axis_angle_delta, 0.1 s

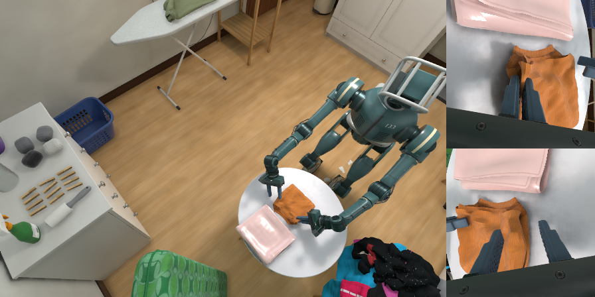R 682 -118 758, 33 61 -72, 29 -79 -54, 50. L 681 58 750, 28 -62 -73, -34 -78 53, 6. Base. Camera 1215 -14 2134, -34 -33 -88, -73 68 2

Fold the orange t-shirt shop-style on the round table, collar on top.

right position: 0.1 -0.1 1.0
left position: 0.0 0.0 0.2; rotation: -0.31 -0.41 -0.86 0.1; gripper: 0.3
base: 0.0 0.0 0.0
